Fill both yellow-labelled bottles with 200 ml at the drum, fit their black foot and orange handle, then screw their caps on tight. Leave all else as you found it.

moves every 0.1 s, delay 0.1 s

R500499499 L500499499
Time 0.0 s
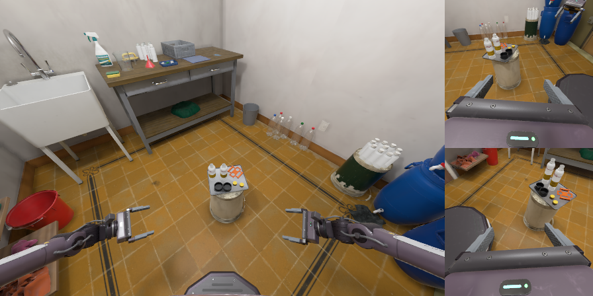C544 R574683313430564533535490593110e630577242 L419680315579543544545509411110e376582239

R500501499 L500501499
R500505500e500507501 L500505499e500506501
R500511500e500513500 L500511500e500512500
R500516499e500517500 L500516500e500518500
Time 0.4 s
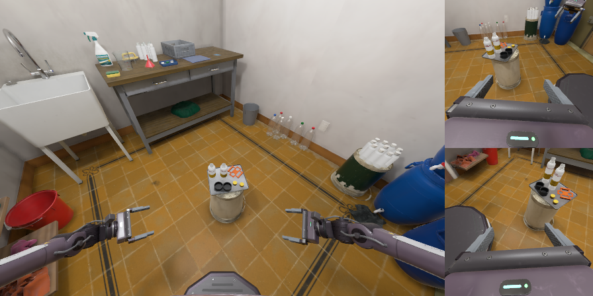C544 R574683313430564533535490593110e630576242 L419681315579543544545509411110e377582239

R500520499e499521501 L500520499e501521500
R500524500e498525502 L500524499e502525502
R500524499e498524501 L500524499e502524502
R500519499e500520500 L501519499e500520501
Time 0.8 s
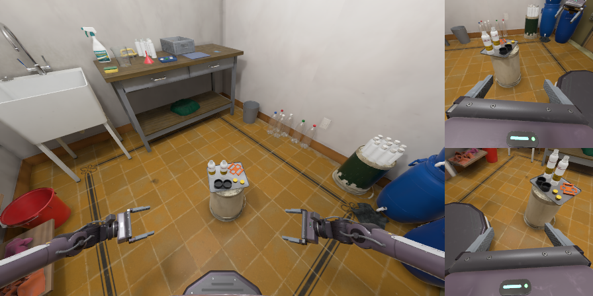C544 R573685313430564533535490593110e630577243 L419682315579543544545509411110e377583239

R501519500e500520501 L501518500e500520500
R500521499e500521501 L500520500e501522501
R500519499e500520500 L500519499e500520500
R500518500e500520500 L500519499e500520500
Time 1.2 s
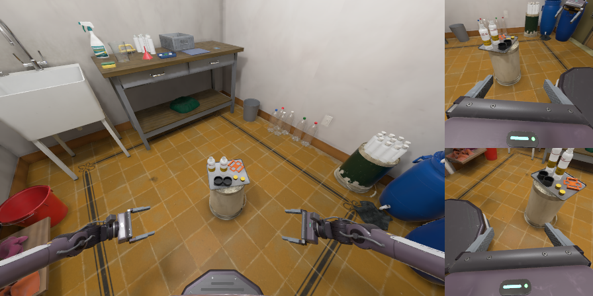C544 R573685313430564533535490593110e630577243 L419682315579543544545509411110e377583240

R500519500e500521500 L500520500e500521501
R500520500e500522500 L500520500e500521501
R500520499e500521500 L500519500e500521500
R500519499e500520500 L500519499e500520500
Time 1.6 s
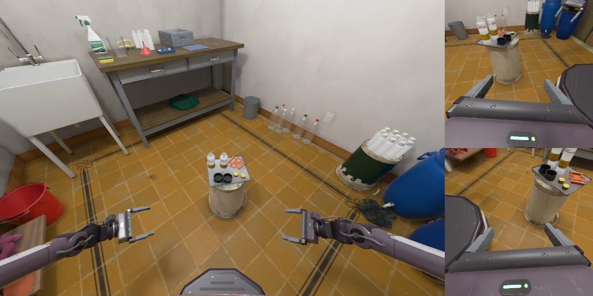C544 R574684313430564533535490593110e630577243 L419682315579543544545509411110e377583240

R500520499e500521501 L500520499e501521500
R500519499e500520501 L500519500e500520500
R500519500e500521500 L500519499e500520500
R501520500e500522500 L500520499e500521500
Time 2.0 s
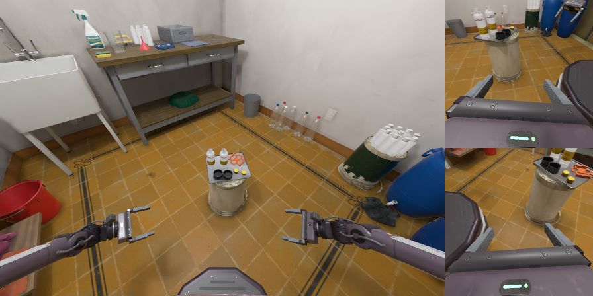C544 R574684313430564533535490593110e630577243 L419682315579543544545509411110e377583240

R500520499e500521500 L500519500e500521500
R500516500e501518500 L500516500e499518500
R500511500e501513499 L500511499e498512499
R500505499 L500505499
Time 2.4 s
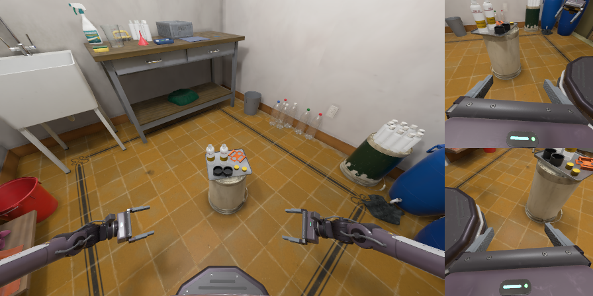C544 R574683313431564533535490593110e630576243 L419681315579543544545509411110e377582239

R500501499
hold
hold
hold
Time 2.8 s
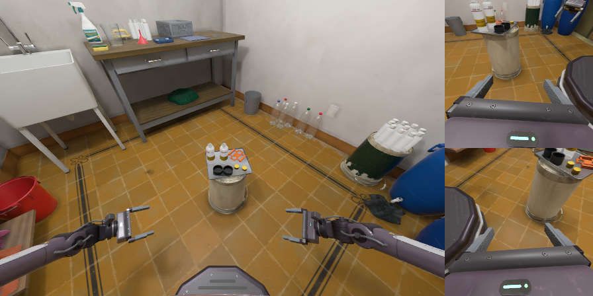C544 R574683313430564533535490593110e630577242 L419681315579543544545509411110e377583239

hold
B502497501
B507490503
B514481506
B521472509
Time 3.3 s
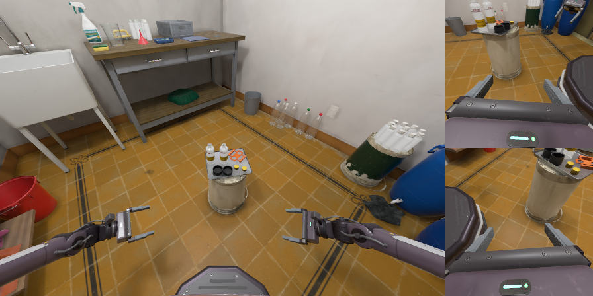C544 R574683313431564533535490593110e631577243 L420681316579543544545509411110e377583240

B527464512
B532458513
B536453515
B538451516
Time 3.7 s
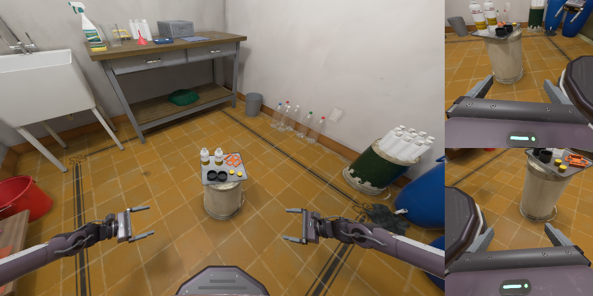C544 R574683313431564533535490593110e630577243 L420681316579543544545509411110e377583240

B539450517
B538450516
B536452515
B532457514
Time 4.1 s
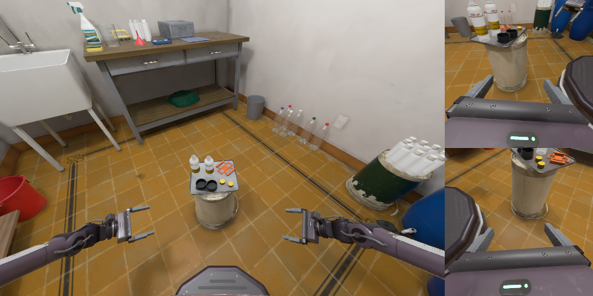C544 R574683313430564533535490593110e630577242 L419681315579543544545509411110e377583239

B528463512
B523470510
B516478507
B509487504
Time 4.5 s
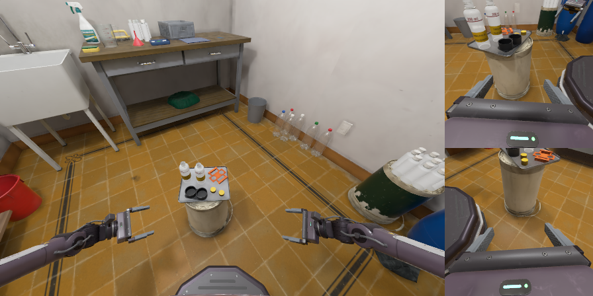C544 R573683313430564533535490593110e630577242 L419681315578543544545509411110e376583239

hold
hold
hold
hold
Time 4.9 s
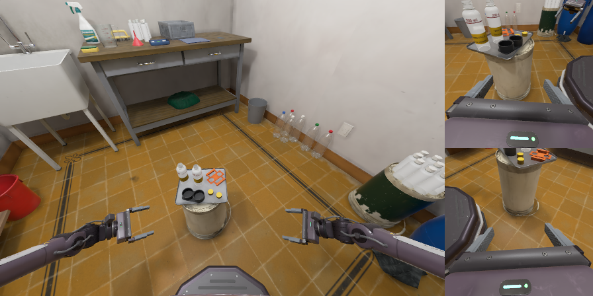C544 R573683313430564533535490593110e630577242 L419681315579543544545509411110e376583239

hold
hold
hold
L507498507500497499460
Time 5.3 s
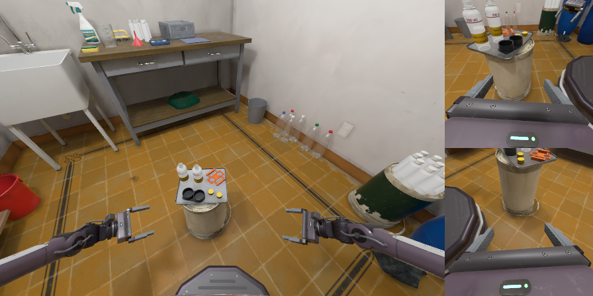C544 R574683313430564533535490593110e630577242 L419681315579543544545509411110e377583239

L516496515500493499460
L525494523499489499460
L531492530499485498500
L534492533500484498465
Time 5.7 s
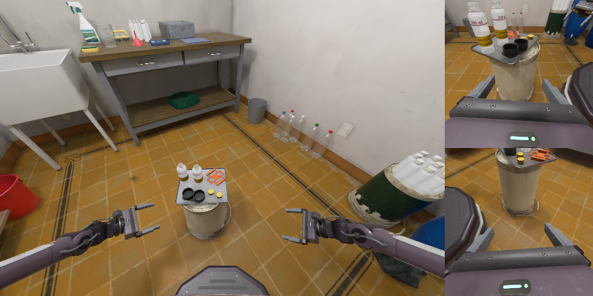C544 R574683313430564533535490593110e630577242 L426679322574542551554508416096e377584239

L535491534500483498500
L535491534500483498500
L535492533499483498500
L535491534499483497500
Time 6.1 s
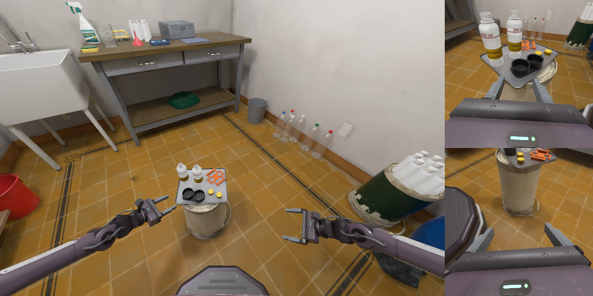C544 R574683313430564533535490593110e630577242 L441676337561541568573505432061e381592239

L534491534500483497500
L532493533500483498500
L530495531499485499500
L522499525499490499500
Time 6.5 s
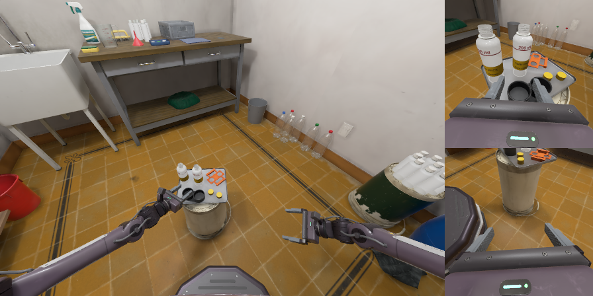C544 R573683313430564533535490593110e630577242 L456673352543539582588501453061e390604243

L513503518500495499500
L506503509
hold
hold
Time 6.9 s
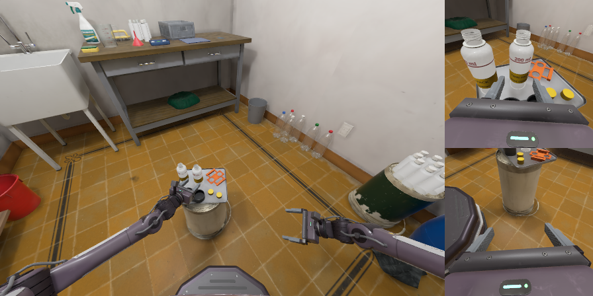C544 R573683313430564533535490593110e630577242 L463673361535539585593500462061e398611248

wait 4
L499499499
hold
hold
L499499500
hold
hold
L503501507
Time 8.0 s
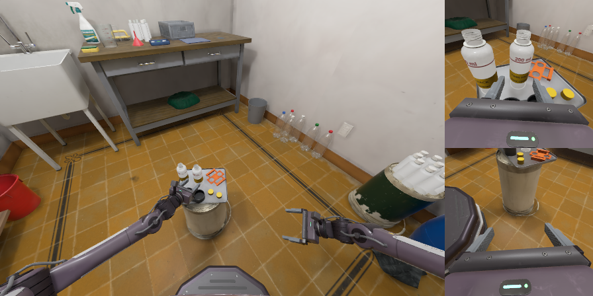C544 R573683313430564533535490593110e630577242 L462673361535539585592500462061e398611248

L507504516
L510504522
L510503524
L508501519
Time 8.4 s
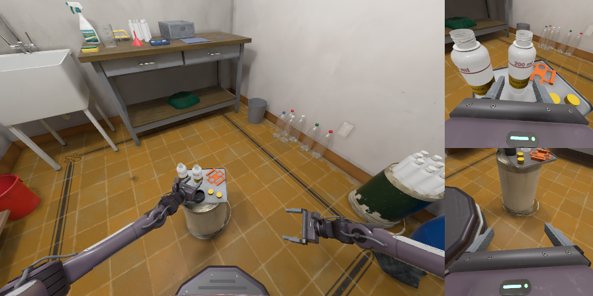C544 R573683313430564533535490593110e630577242 L465675367535539585592500462061e402613252

L505500511
L502500504
hold
hold
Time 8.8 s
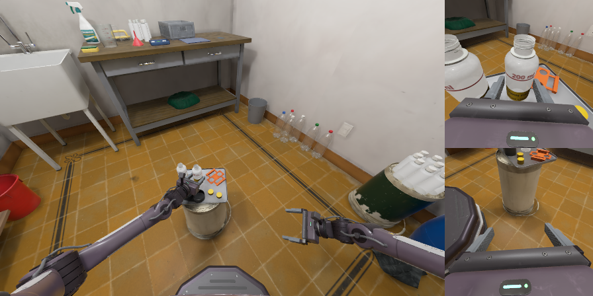C544 R573683313430564533535490593110e630577242 L468675373535539585592500462061e406614256

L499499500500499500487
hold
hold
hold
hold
